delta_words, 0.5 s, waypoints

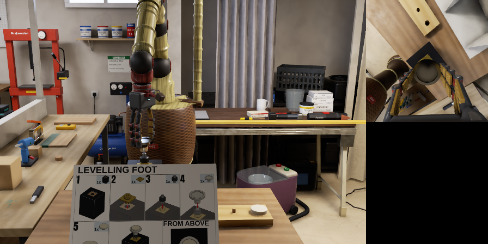R -141 403 1337, 0 100 1, -54 1 -84, 74. Camera 666, 0 25 97, 100 0 0

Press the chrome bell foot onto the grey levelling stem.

R right 1 down 11 away 1 close 12
